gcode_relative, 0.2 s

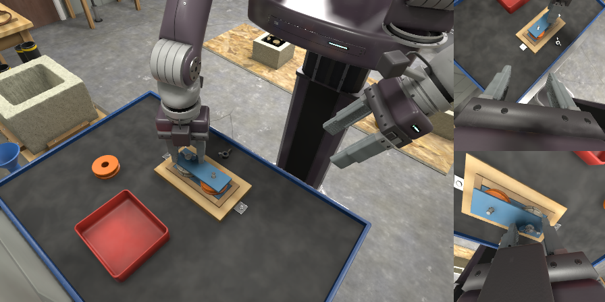R 518 -56 66, -1 -1 -100, 61 -79 0, 46. L 410 196 194, 36 -50 -79, -82 -58 -1, 65. Base. Camera 773 251 532, -51 -41 -75, -64 77 2

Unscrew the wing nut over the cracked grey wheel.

T1 G91 G1 X-0.3 Y0.4 Z-0.4 A0.0 B0.0 C-24.8 S45.8
